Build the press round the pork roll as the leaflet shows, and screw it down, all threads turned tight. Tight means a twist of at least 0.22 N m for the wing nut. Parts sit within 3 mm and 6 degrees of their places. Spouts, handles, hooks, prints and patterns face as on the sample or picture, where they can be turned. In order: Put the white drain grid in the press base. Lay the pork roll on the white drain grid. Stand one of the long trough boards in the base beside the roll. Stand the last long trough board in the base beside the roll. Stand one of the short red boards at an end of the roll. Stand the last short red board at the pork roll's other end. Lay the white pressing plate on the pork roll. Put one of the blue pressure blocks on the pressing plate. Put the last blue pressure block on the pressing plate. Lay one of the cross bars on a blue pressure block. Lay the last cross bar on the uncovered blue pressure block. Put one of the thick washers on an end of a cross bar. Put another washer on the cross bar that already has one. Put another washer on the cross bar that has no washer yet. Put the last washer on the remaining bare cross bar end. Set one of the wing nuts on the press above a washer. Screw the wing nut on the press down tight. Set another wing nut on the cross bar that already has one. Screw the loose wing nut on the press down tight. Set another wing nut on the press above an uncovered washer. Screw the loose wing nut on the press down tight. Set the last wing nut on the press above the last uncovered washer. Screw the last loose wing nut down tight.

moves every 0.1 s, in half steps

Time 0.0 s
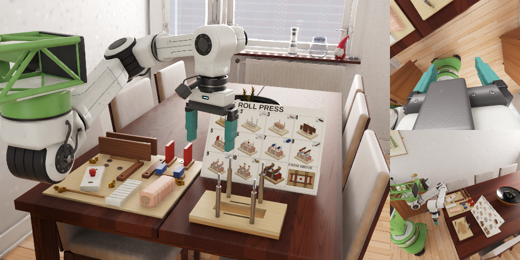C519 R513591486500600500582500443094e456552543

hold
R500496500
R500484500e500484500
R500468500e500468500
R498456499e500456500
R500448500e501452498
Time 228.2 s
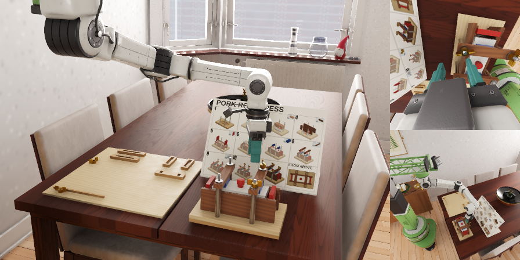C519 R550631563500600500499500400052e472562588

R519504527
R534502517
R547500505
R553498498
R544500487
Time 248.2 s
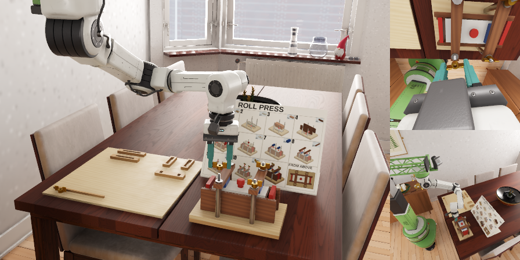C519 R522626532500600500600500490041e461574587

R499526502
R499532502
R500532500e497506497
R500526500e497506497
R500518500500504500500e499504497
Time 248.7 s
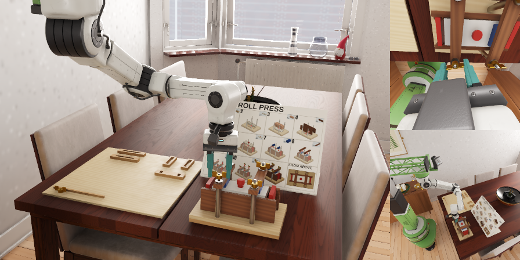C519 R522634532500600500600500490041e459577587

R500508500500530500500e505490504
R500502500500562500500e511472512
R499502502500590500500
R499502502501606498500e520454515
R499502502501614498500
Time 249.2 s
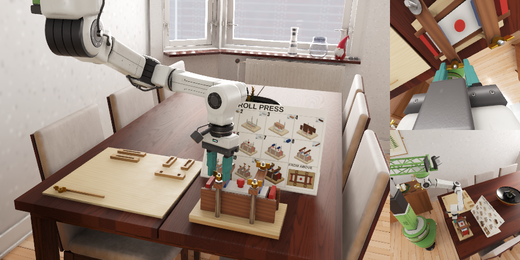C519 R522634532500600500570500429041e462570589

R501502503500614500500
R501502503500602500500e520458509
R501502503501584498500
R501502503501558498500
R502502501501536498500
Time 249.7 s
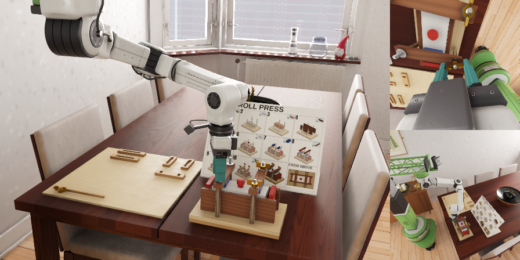C519 R521634533500600500504500400041e466561592

hold
R502502501500506500500
hold
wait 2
R502502501501500498511
hold
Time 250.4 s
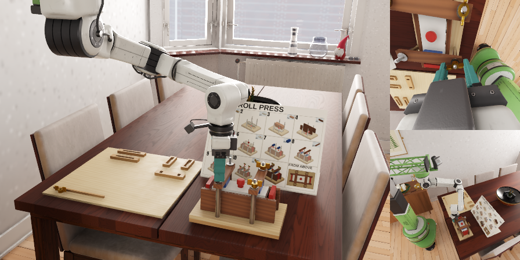C519 R522634533500600500499500400041e466560592

hold
hold
R500502500
hold
R502492501
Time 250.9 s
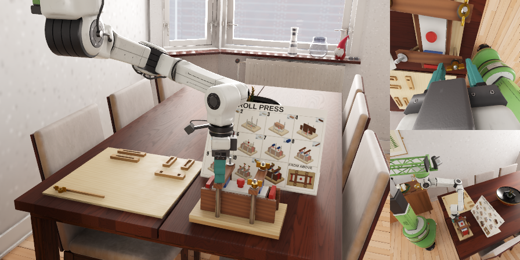C519 R522635533501600500499500400052e466560592

R508478501
R519474494e522482497
R529482482
R529494469
R519502460
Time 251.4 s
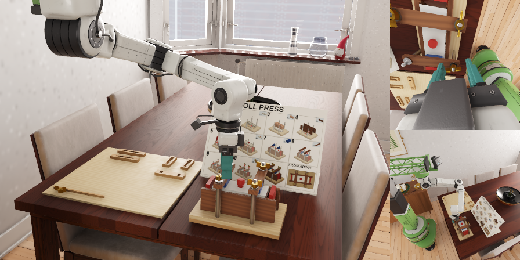C519 R527631529501600500499500400052e472558590

R507506458
R496506461
R480504470
R464502482
R454500493e480498510
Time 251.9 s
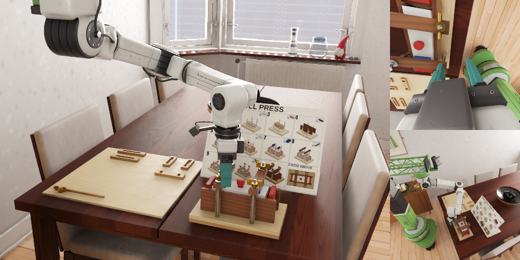C519 R525632521501600500499500400052e475561587

R448500500e472496516
R454500512e467496519
R471500524
R489500532
R502500534
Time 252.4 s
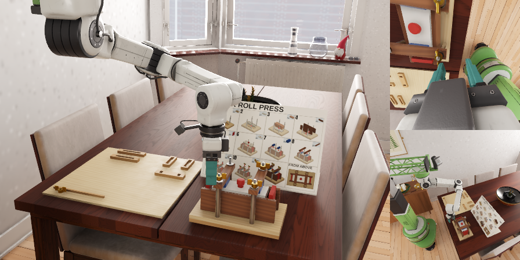C519 R515632524501600500499500400051e468560591

R517500531
R536500520
R548500509
R554500501
R546500488
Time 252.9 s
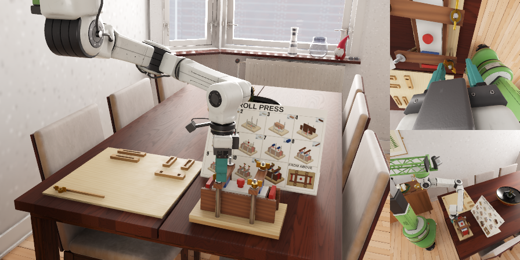C519 R524632529500600500500500400052e470559590

R527500475e538498481
R511500468500500500500
R498498466
R481498467
R463500477
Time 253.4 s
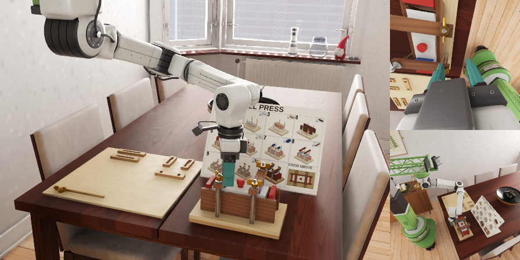C519 R527632523500600500499500400053e477560587

R451500490
R446500499
R454500512
R473500525
R489500532e474486517
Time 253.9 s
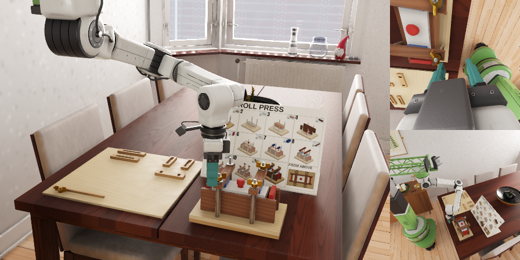C519 R516632523501600500499500400052e469561590

R502500534
R517500531
R536500520
R548500509
R554500501
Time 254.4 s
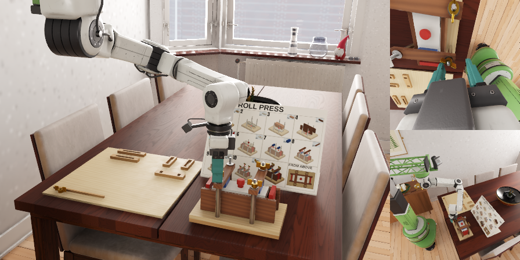C519 R520632529500600500499500400052e469559591

R546500488
R528500473
R511500468
R498498466e523500487
R481498469
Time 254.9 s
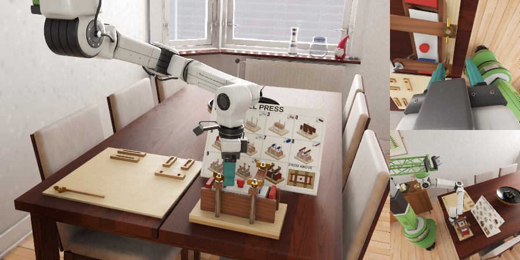C519 R528633524500600500500500400053e477560587

R463498477
R451500490
R446500499
R454500512
R473500525
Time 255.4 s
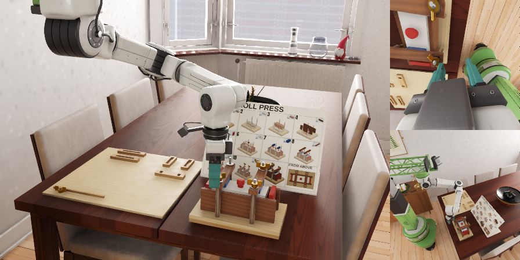C519 R517633522501600500499500400052e471561589

R489500532
R502500534e481486513
R517500531e496484507
R537500522
R549500510
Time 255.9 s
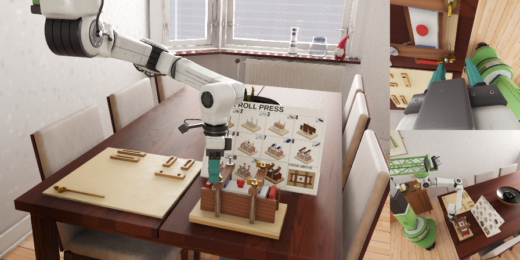C519 R517633528500600500499500400052e468558592

R555500499
R545500485
R529498476
R512500468
R498500466
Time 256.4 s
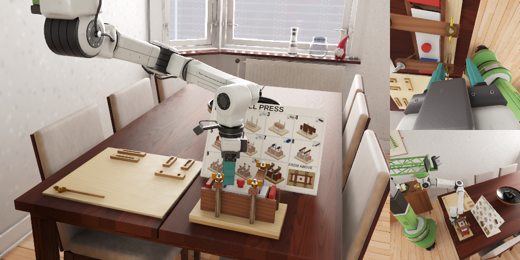C519 R528633525500600500500500400053e476559587

R481500469
R463498479e492500504
R451500490
R445500501
R454500512
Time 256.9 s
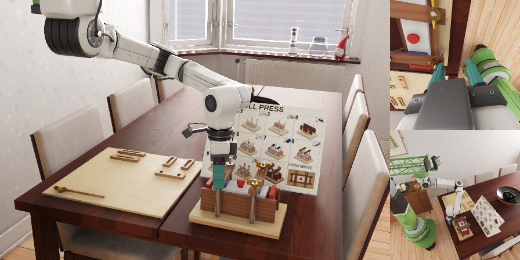C519 R519633521501600500499500400052e473560588

R471500524
R488500532
R502500534
R519500531
R537500521
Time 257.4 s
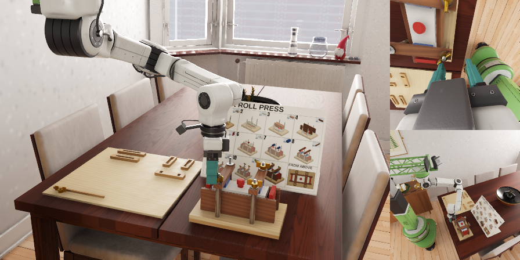C519 R517633528500600500499500400052e466559592

R551498506e533492488
R559498494e544496481
R534502500e522498490
R489512522e477500512
R467512531
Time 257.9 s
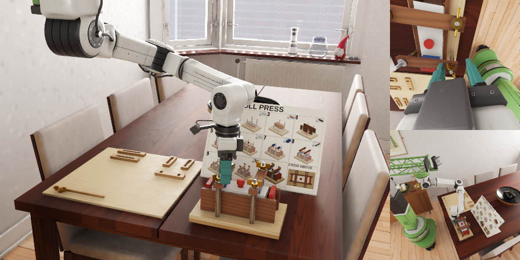C519 R525634529500600500499500400052e470558591

R477506518
hold
R500500500
hold
R500500500500500500460
R500500500500500500460
R500500500500500500460
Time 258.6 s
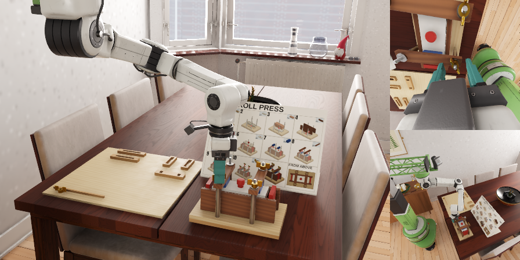C519 R522635533500600500499500400052e467558592

hold
R501498498500500500460
R501498498500500500463
hold
hold
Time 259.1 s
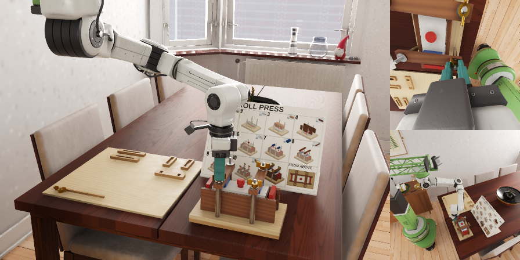C519 R522635533500600500499500400017e467558592

hold
hold
R500500500500518500500
R500500500500548500500
R500500500500570500500
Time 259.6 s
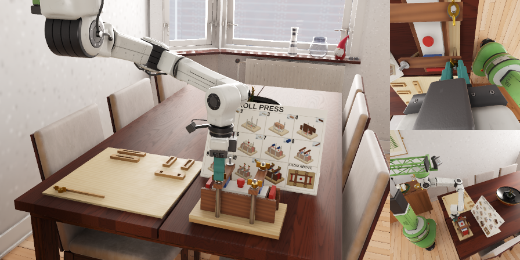C519 R522635533500600500477500403016e468557592

R500500500500580500500e514470502
R500500500500570500500
R500500500500552500500
R499500502500534500500
R499500502500522500500
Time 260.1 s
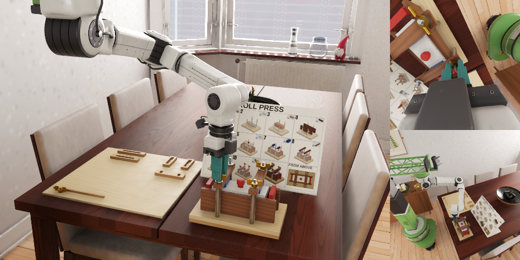C519 R522635533500600499435499424016e470552593

R500500500501512498500
hold
hold
R500500500500504500500
hold
hold
R500500500500502500540
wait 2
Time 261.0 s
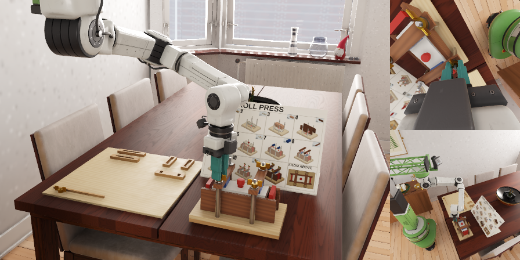C519 R522635533500600499433500426016e470552593

hold
hold
hold
hold
hold
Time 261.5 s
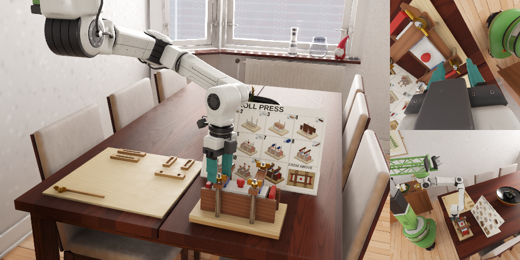C519 R522635533500600499432500427056e470552593

hold
hold
Re496508501
Re484532499
Re472556495
Re467566491
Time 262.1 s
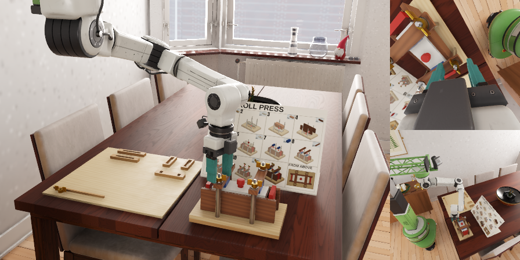C519 R522635533500600499432500427056e467558592

Re469568486
Re472566482
Re473564481
Re482544484
hold
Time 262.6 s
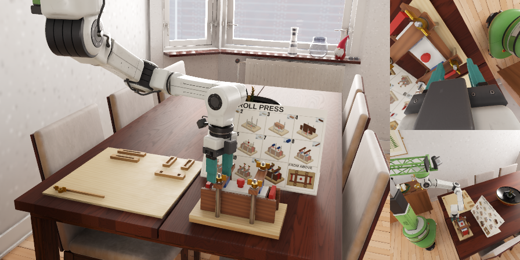C519 R522635533500600499432499427056e460574588

hold
hold
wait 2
R498496499
R498484499
R497470501
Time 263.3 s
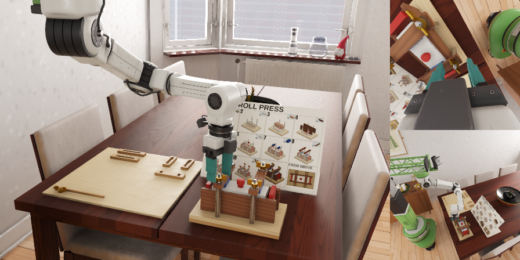C519 R522635533500600499432500427056e460573588

R488462505500494500500
R472464510500486500500
R441478519500474500500
R418494526500464500500
R402506531500456500500
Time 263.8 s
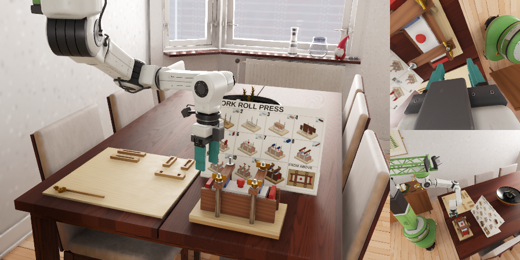C519 R513627536500600500443500418056e448573592

R397512534502454501500
R392514534502452501500
R394514535500452500500e361502488
R394514535499454502500
R394516535499454502500
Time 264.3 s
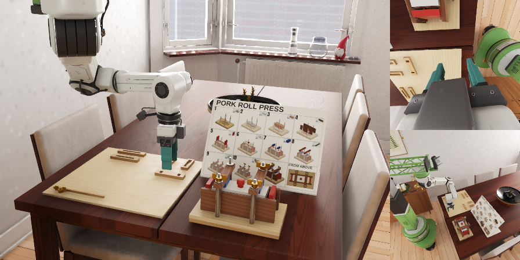C519 R485631545501600500482500402056e412575590

R395516533500452500500
R392514534500452500500
R394514535499452502500
R394514535499452502500
R394514535500454500500
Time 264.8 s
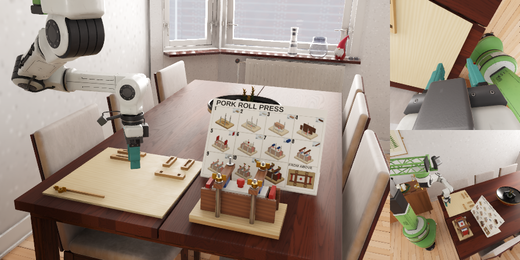C519 R454635555501600500530500405056e374568572

R394514535500454500500
R394516535500452500500
R394516535500452500500
R392514534499452502500
R394514535499452502500
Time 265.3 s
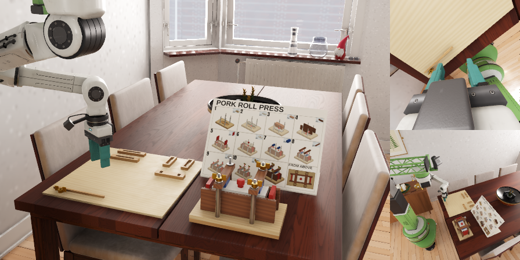C519 R426639564500600500567500426056e349556545

R394516535500454500500
R394516535500454500500
R397522534500454500500
R401530533500456500500
R420544527502464501500
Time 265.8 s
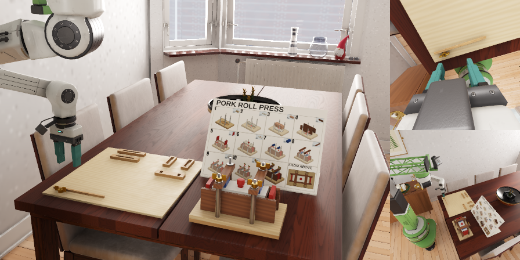C519 R399645573501600500592499460056e342551524

R443554519502474501500
R472550510500486500500
R491540503
R500522500
hold
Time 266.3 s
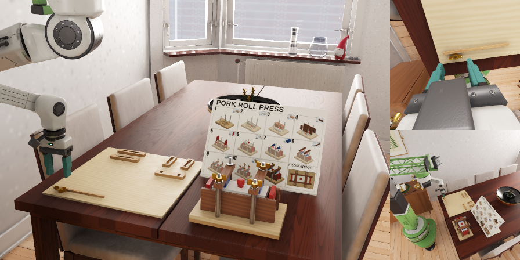C519 R391656575501600500596499472056e343557520

R500500500
hold
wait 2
R501510498499498502500
R501524496
R501540496
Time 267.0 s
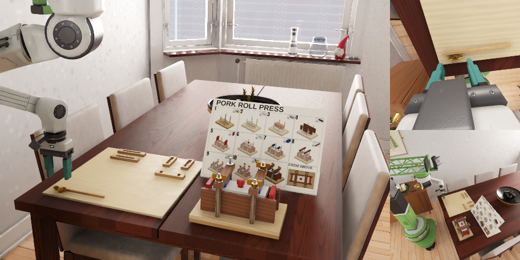C519 R391658575500600500596500473056e344559521

R501550498
R501546498
R501534498
hold
R500504500
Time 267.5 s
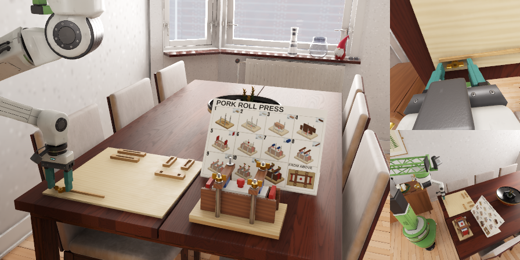C519 R391668575500600500596500473056e346565521

hold
hold
R500500500
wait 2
R500500500500498500460
R500500500500498500460
R500500500500500500460
hold
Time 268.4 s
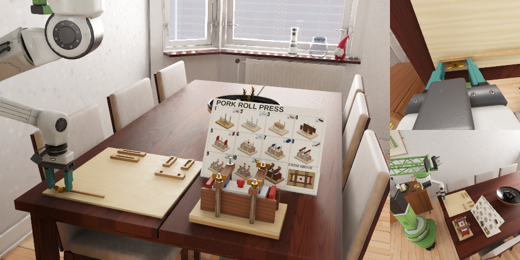C519 R391669575500600500596500473054e346566521

hold
R500498500500500500460
R500498500500500500460
R500498500500500500490
R500492500500500500490
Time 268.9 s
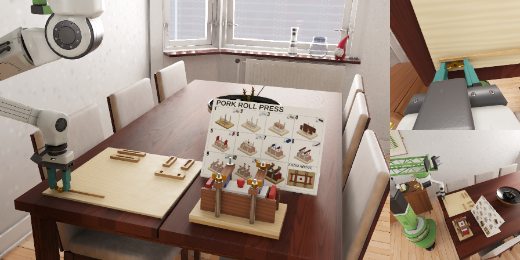C519 R391668575500600500596500473041e346565521

R500478500502500501490
R513462498
R535450495500498500500
R565448494
R590454494498496499500
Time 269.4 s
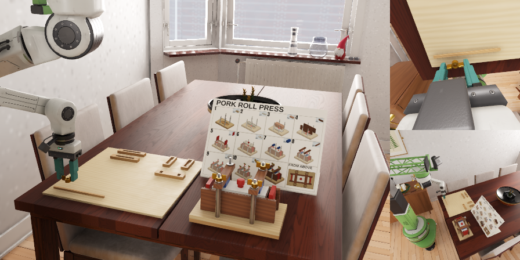C519 R401657574499600501597501474041e345562522

R606462492
R610464492500496500500
R611466490500496500500
R611466490500496500500
R611466490500496500500
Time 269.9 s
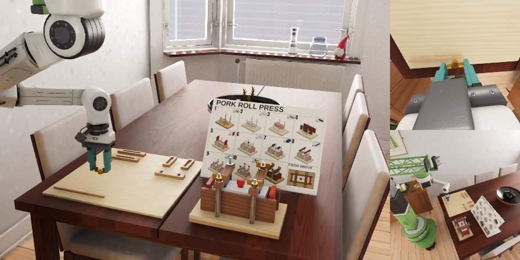C519 R430648571499600500598501478041e353573538

R610466492500496500500
R610468492500496500500
R611468490
R611466490501496498500
R611466490501496498500e599528585
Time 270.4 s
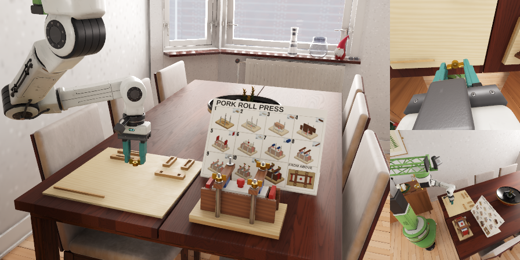C519 R459639569500600500598500482041e374587557

R608466491500496500500e604492607
R608468491500496500500e611464618
R611466490501496498500e618462603
R613466490501496498500e623462586
R611466490e626468566
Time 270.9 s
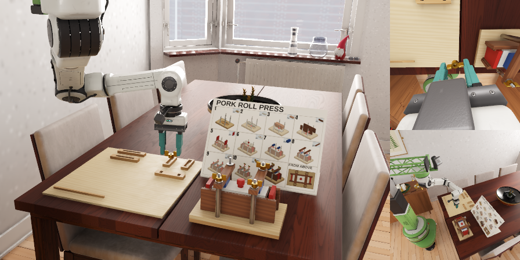C519 R488630567499600500599501486041e405581584

R611468490501498498500e624460557
R611468490501496498500e624464540
R612464492e621474523
R608466491498496499500e615482508
R606470490501496498500e609482502
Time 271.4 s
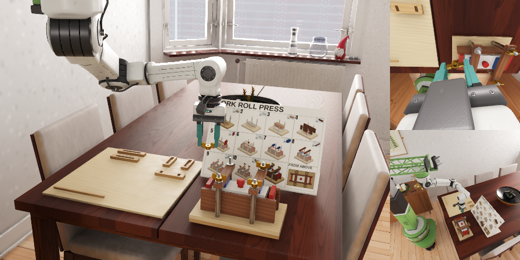C519 R517622564499600500599501489041e437573593

R597480492501496498500e596484495
R580496494
R551512498
R523526499
R506526500
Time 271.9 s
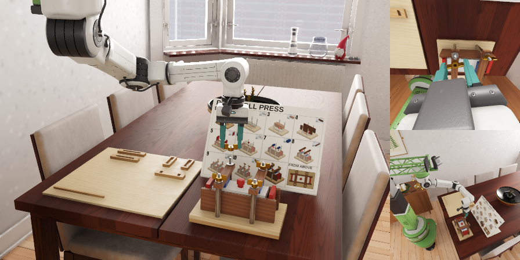C519 R532624563500600500600500490041e454572591

R500514500
R500504500500498500500
hold
hold
hold
R498508499
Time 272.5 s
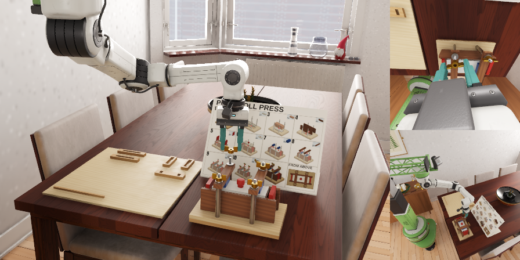C519 R532625563500600500600500491041e454573590

R498518499
R500524500
R500524500
R501524498
R501522498
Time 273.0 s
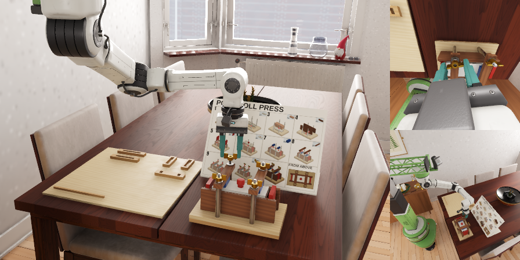C519 R532631563500600500600500491041e453576589

R500518500
R500512500500504500500e501496503
R500506500500530500500
R500504500502562501500
R500504500502590501500
